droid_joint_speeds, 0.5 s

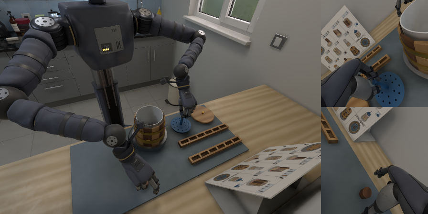R joints 71 39 -93 84 49 -46 48, 637 -168 949, 0 0 -100, 97 24 0, 96, tips 15 -11 123, 23 104 125, 6 105 125, -10 40 66, -21 39 60. L joints 68 54 -92 118 36 -57 63, 502 168 981, 0 0 -100, -96 28 0, 6, tips 15 -34 124, 24 -56 126, 6 -55 125, -10 -40 64, -21 -39 58. Torso joints 823. Base. Camera 843 -290 1530, -56 49 -67, 63 78 5

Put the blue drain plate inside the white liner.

[0.00, 0.00, 0.00, 0.00, 0.00, 0.00, 0.00, 0.41, 0.000, 0.040, 0.001, 0.000, -0.040, 0.001, 0.000, -0.040, 0.000, 0.000, 0.000, 0.000, 0.000, 0.000, 0.000, 0.36, 0.00, 0.13, 0.20, 0.42, -0.31, -0.07, 1.00, 0.000, 0.004, 0.001, 0.000, 0.002, -0.001, 0.000, 0.002, -0.001, 0.000, 0.000, -0.009, -0.001, -0.002, -0.006, -0.002, 0.000, 0.000, 0.000]
